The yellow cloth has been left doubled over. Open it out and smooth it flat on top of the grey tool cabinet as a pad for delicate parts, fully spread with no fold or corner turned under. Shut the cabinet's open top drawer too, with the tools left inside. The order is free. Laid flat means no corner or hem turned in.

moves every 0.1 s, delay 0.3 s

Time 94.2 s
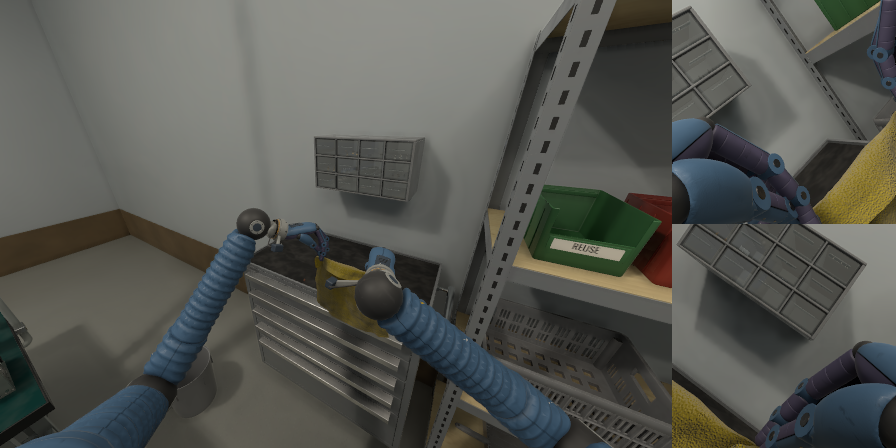C525 R527604381505579561534441574000t512530644i518545643m505545642r490541638e614645297 L490603403545589509427543447000t511463643i522467638m505450646r489458637e389653322 E517524

R509537521498507497500e496507494 L511537521
R514531528498507498500e497503499 L516530527
R517525532498507497500e497500502 L518525531500500501500
R518522533499507497500e495498505 L519522533500501501500
R518519534499506498500e495497506 L519519534
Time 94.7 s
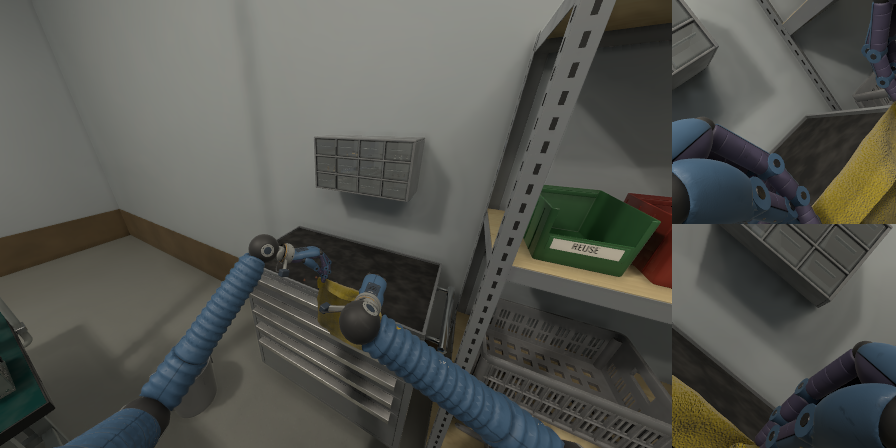C525 R530628389518581556539442572000t512530644i518545643m505545642r490541638e613650293 L493627410543590506424540449000t511463643i522467638m505450646r489458637e393659318 E517524

R519518535499506498500e495496507 L519517535
R519513536499505498500e494494510 L519513535501500500500
R520509536499505498500e495492512 L519508536
R520506536500504499500e495490513 L521506536
R520503537500503499500e494489514 L521502537501500500500
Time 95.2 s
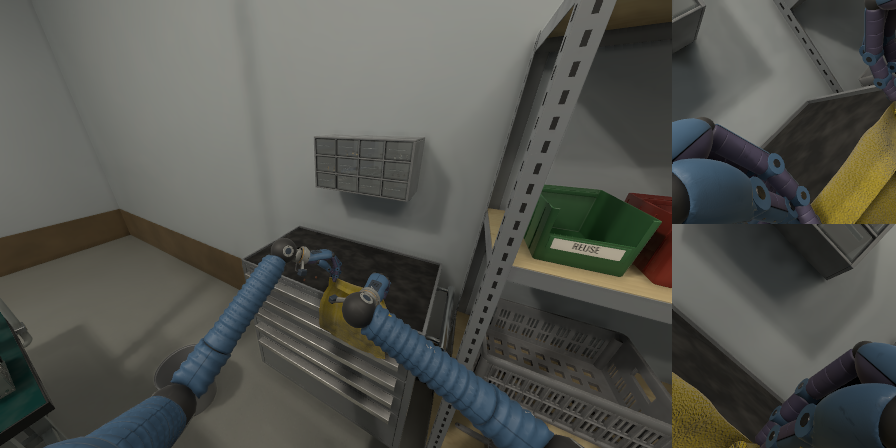C525 R539640407528581551544442568000t512530644i518545643m505545642r490541638e610648296 L502639429542590505423539449000t511463643i522467638m505450646r489458637e405657327 E517524

R520502537499503499500e493488515 L521501537
R521502537499503499500e492487516 L520502537
R521501537499503499500e491486516 L520502537
R520501537499503499500e489485517 L520501537501500500500
R520501537499503499500e488485518 L520501536
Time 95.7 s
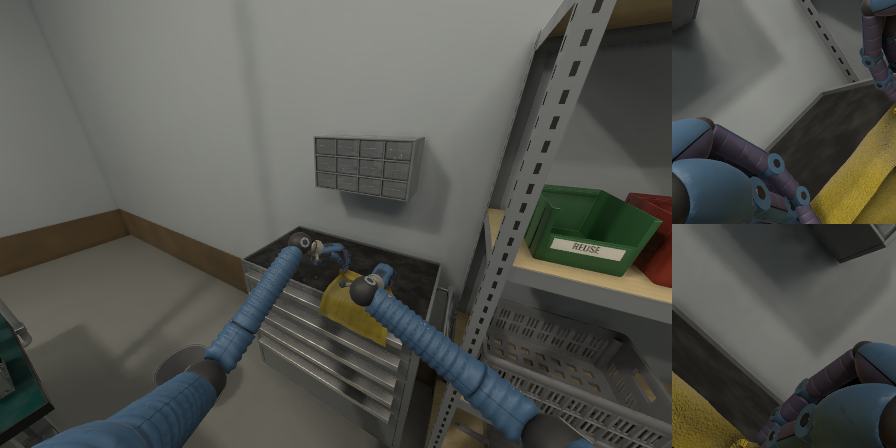C525 R550643428534582547548442566000t512530644i517545643m505546643r490541638e607642303 L513643450543590505423539450000t511463643i522467638m505450646r489458637e420650339 E517524

R520502537499503499500e486485518 L520501536
R520502536499503499500e485484518 L520503536
R520503535500503499500e484483518 L520503534
R516503528500502499500 L516503528501500501500
R512502521500501499500 L512502521
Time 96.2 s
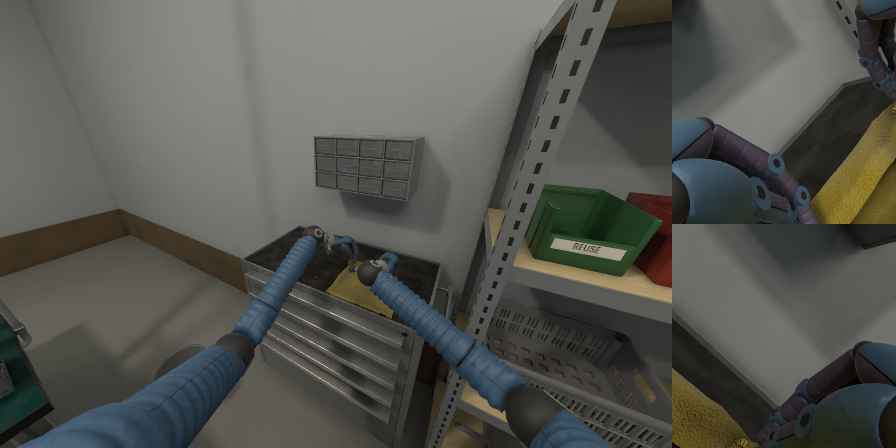C525 R561646448539582542551443565000t512530644i517545643m505546643r490541638e601633312 L523645470543590505423539450000t511463643i522467638m505450646r489458637e436638352 E517524

R509501514 L509502514
R507503510 L506502510
R506504508500500500500 L505504508
R505504506 L505504506500500500500
R504502503 L503502503
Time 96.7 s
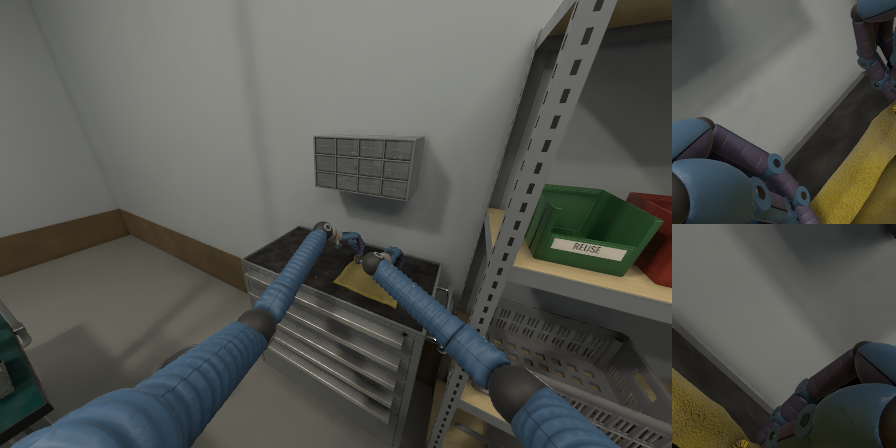C525 R568649461541582540552443564000t512530644i517545643m505546643r490541638e596629316 L530649483542591505422539451000t511462643i522467638m505450646r489458637e447629358 E517524

hold
hold
R500498498
hold
hold
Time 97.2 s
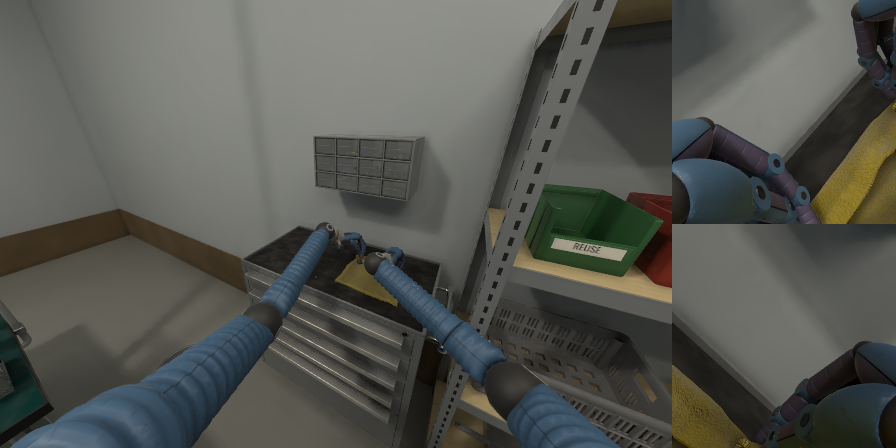C525 R569651464541582540552443564000t512530644i517545643m505546643r490541638e595628317 L532651486542590505422539451000t511462643i522467638m505450646r489458637e449626360 E517524

L500498499
hold
L500497499
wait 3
Rt505527497i501484491m501494495r500502500 Lt506476496i498503498m501515492r500498500
Rt504512500i503496496m501503498r500509500 Lt504493500i501491502m501504495r500490501
Rt503495501i504515500m501512499r500515500 Lt503512501i503476505m501491496r500480501
Rt501488500i502518500m500516500r500519501 Lt502520501i501472504m500490496r500485500
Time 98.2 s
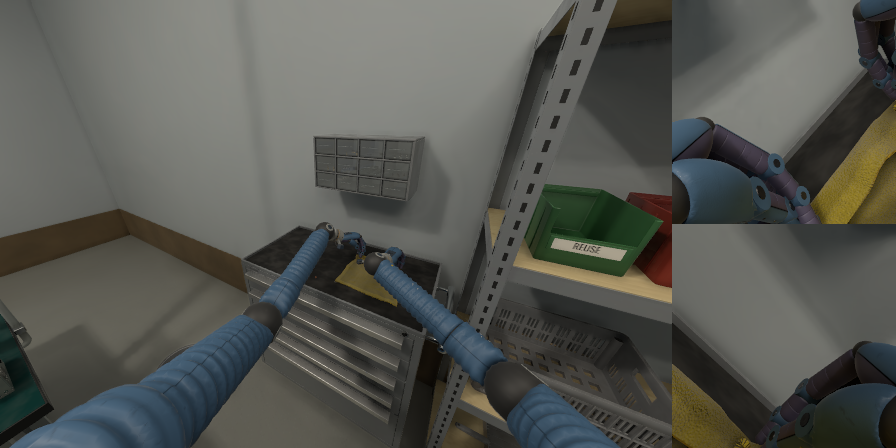C525 R569651464541582540552443564000t512530644i518545643m505546643r490541638e595628317 L532650486542590505422539451000t511462643i522467638m505450646r489458637e449626360 E517524

Rt501485500i501517500m500514501r500512500 Lt503525501i501480503m500490497r500491499
Rt500492500i501507500m500507501r500507499 Lt501511500i499492500m500494500r500495499
Ri500501500m500501500r500503499 L500498498t500502500i499498499
Ri500498500
Lm500501500
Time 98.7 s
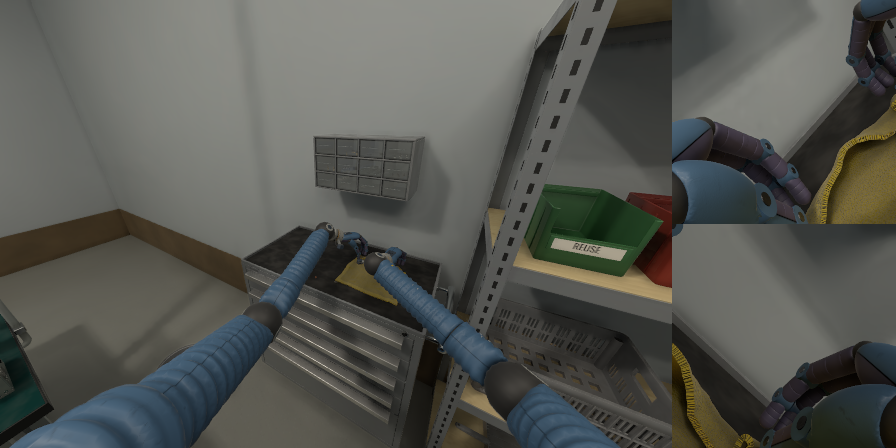C525 R569651464541582540552443564030t515520644i523565642m506564642r490562638e595628317 L532650486542590505422539451029t515482645i524438643m506436642r489439637e449626360 E517524

Lt500499500
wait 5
Rt500499499
hold
L501497498
hold
hold
hold
R501488500t500497500 L501489500
R501477501t500496500 L501479502
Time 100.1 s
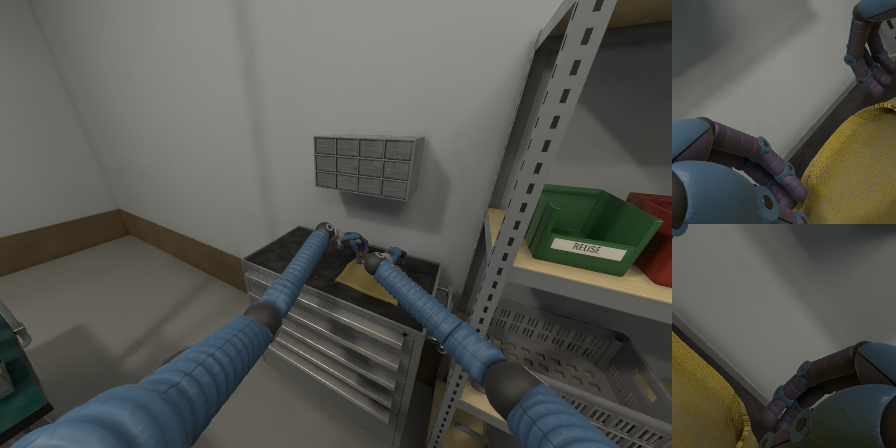C525 R569651464541582540552443564028t515521644i523564642m506564642r490565637e595628317 L532650486542590505422539451030t515481645i523437642m506436642r489436637e449626360 E517524

R501467501t500498500e501485508 L500470502
R500464498500499501500t500501500e504485507 L498467501
R496463488500497502500e510493501 L493466497
R491466477500495504500e515502494 L486468491500501501500
R486473464499493506500e521511486 L476473481499501502500
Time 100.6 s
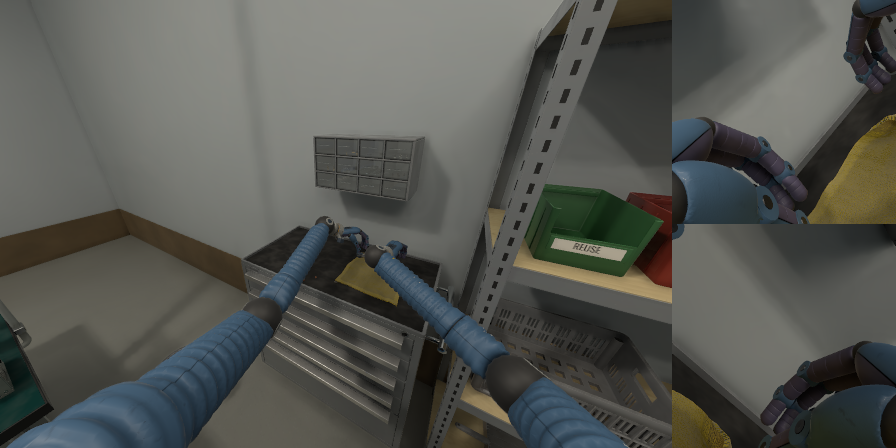C525 R569640464540582540551443564031t515518644i523564642m506564642r490565637e597624319 L531640487542590505422539451030t515481645i523437642m506436642r489436637e449622362 E517524

R482477455499491507500e523515481 L468476474498501503500
R481481451499490507500e522517479 L463481470498502503500
R480482451499489508500e520516479 L462482470498502502500
R480483451499489508500e517516480 L462484470498502502500
R481483451498490508500e515514481 L463484470498502503500
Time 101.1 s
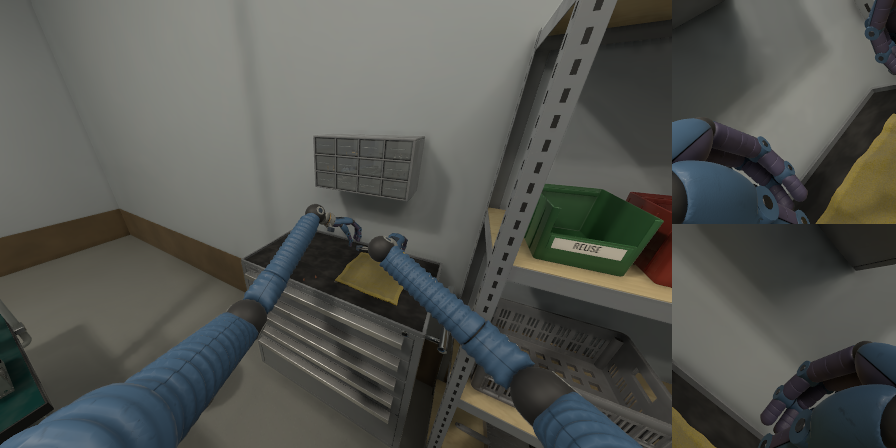C525 R560626446526586544547449572030t515519644i523564642m506564642r490565637e609629311 L517627477539592503420535452030t515481645i523437642m506436642r489436637e434626360 E517524

R482484450497490508500e513512483 L463484469498502503500
R483483450497490507500e513511484 L463483469498502503500
R484485449496490506500e511510485 L463483470498502503500
R486485449495490506500e511508486 L463483470498502503500
R487485450494490506500e509506488 L464483471498502503500
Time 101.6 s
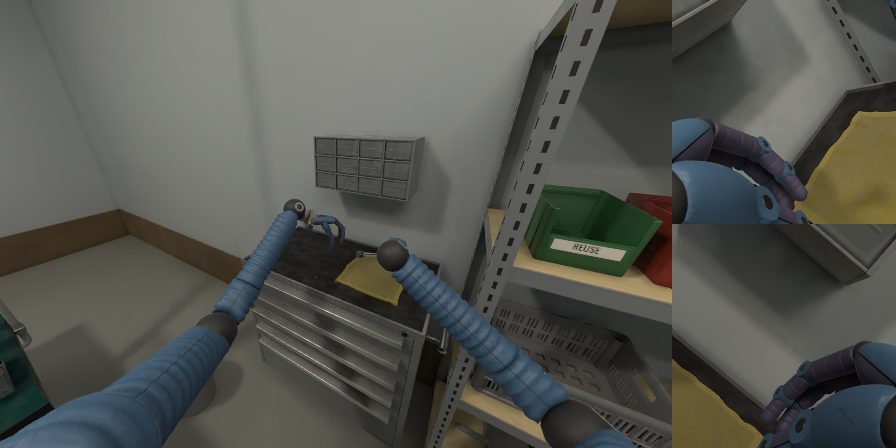C525 R549618420505589545539457582030t515519644i523564642m506564642r490565637e619636301 L497619462534594500417530453030t515481645i523437642m506436642r489436637e415631353 E517524

R489487452494491506500e508506489 L467485472497502503500
R492490462495493505500 L474488479
R494493474496495503500 L483491485499501501500
R497496487 L492495493499501501500
R500498496499499500500 L498497497
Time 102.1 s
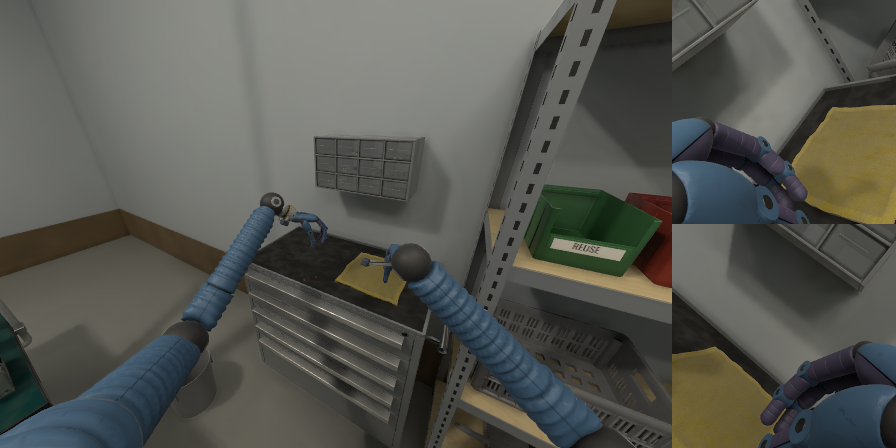C525 R542611395489592536528468590030t515519644i523564642m506564642r490565637e624640294 L479612448530595496414525455030t515481645i523437642m506436642r489436637e400632348 E517524

R501498499
hold
R500498498
hold
R500499498
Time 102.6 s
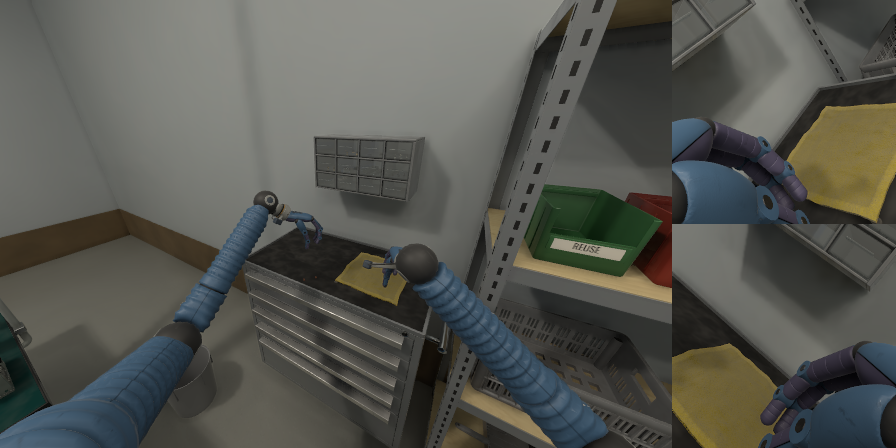C525 R541611392487593534526470592030t515519644i523564642m506564642r490565637e624640294 L476611446529596495414524455030t515481645i523437642m506436642r489436637e398631347 E517524

R500499498
hold
hold
hold
hold
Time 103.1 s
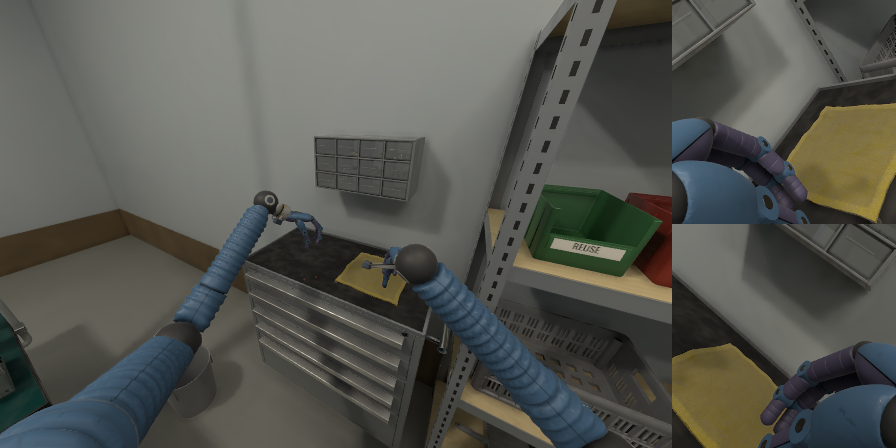C525 R540611392487593534526470592030t515519644i523564642m506564642r490565637e624640294 L476611446529596495414524455030t515481645i523437642m506436642r489436637e398631347 E517524

hold
hold
hold
hold
hold
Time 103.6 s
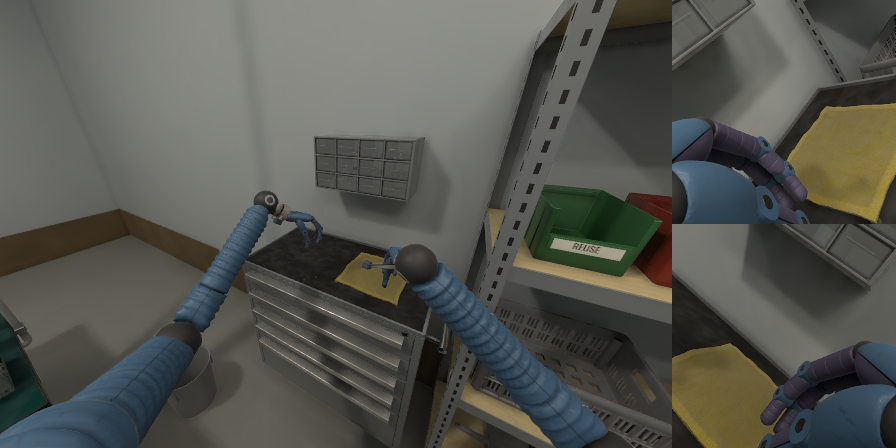C525 R540611392487593534526470592030t515519644i523564642m506564642r490565637e624640294 L476611446529596495414524455030t515481645i523437642m506436642r489436637e398631347 E517524

done
